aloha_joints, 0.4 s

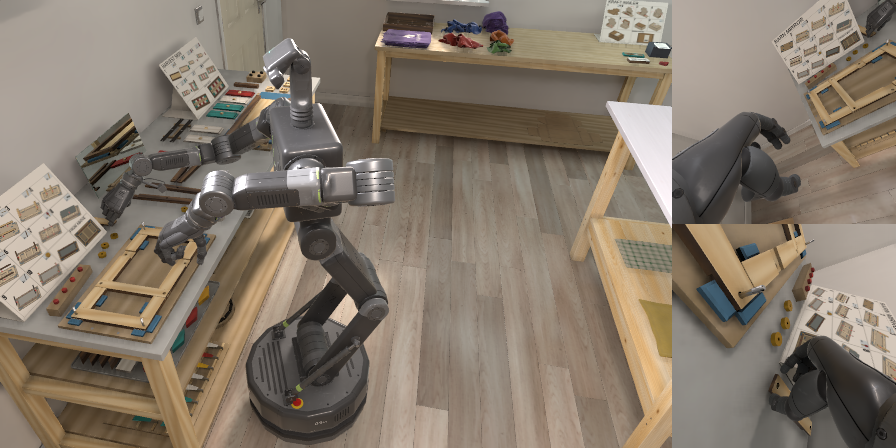R joints 43 33 -36 70 61 -50 -65, 633 -264 29, 47 -21 -86, 42 91 0, 20, tips 15 23 125, 15 71 125, 6 43 74, -10 40 66, -22 39 59. L joints 27 128 -19 118 -49 49 172, 333 395 361, 0 0 -100, -95 30 0, 46, tips 15 -16 124, 24 -77 125, 6 -77 125, -10 -40 66, -22 -39 60. Torso joints 384. Base. Camera 209 1283 1119, -19 -76 -62, -97 23 1
[0.473, 2.234, -0.326, 2.062, -0.862, 0.853, 3.004, 0.48, 0.015, -0.016, 0.124, 0.024, -0.077, 0.125, 0.006, -0.077, 0.125, -0.010, -0.040, 0.066, -0.022, -0.039, 0.060, 0.751, 0.573, -0.620, 1.216, 1.062, -0.874, -1.136, 0.20, 0.015, 0.023, 0.125, 0.015, 0.071, 0.125, 0.006, 0.043, 0.074, -0.010, 0.040, 0.066, -0.022, 0.039, 0.059, 0.384, 0.000, 0.000, 0.000]

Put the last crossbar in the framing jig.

[0.473, 2.234, -0.326, 2.062, -0.861, 0.853, 3.004, 0.48, 0.015, -0.016, 0.124, 0.024, -0.076, 0.125, 0.006, -0.077, 0.125, -0.010, -0.040, 0.066, -0.021, -0.039, 0.059, 0.758, 0.549, -0.622, 1.144, 1.082, -0.843, -1.195, 0.20, 0.015, 0.022, 0.124, 0.015, 0.071, 0.125, 0.006, 0.043, 0.074, -0.010, 0.040, 0.066, -0.021, 0.039, 0.059, 0.384, 0.000, 0.000, 0.000]
